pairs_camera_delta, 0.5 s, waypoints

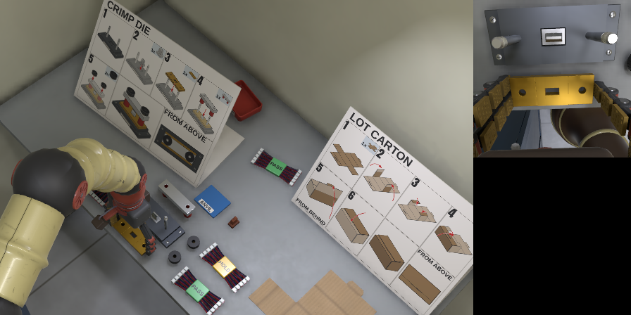R -242 180 1851, -6 51 86, 70 63 -33, 103. Base. Camera 2489, 6 -51 -86

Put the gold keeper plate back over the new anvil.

position x=+20 y=-46 z=-48 grip=-12
